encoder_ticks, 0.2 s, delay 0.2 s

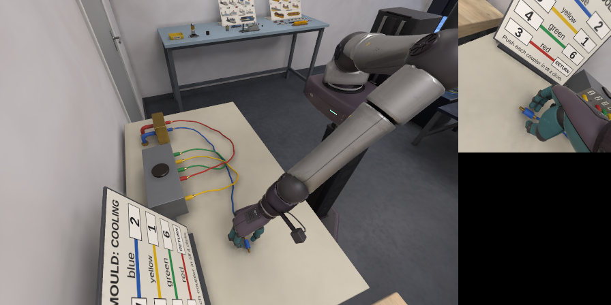R joints -63 73 -34 91 20 0 44, 538 284 18, 0 0 -100, 99 -10 0, 25, tips 15 27 124, 23 67 125, 6 67 125, -10 40 66, -21 39 59. Torso joints 868. Base. Camera 673 516 648, -24 -67 -70, -94 35 -1
1331,2881,1658,3082,2270,2053,2547,25,15,27,124,23,67,125,6,67,125,-10,40,66,-21,39,59,868,0,0,2048

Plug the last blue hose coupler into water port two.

1332,2890,1659,3077,2273,2050,2549,18,15,33,123,23,64,125,6,63,124,-10,40,65,-21,39,58,868,0,0,2048
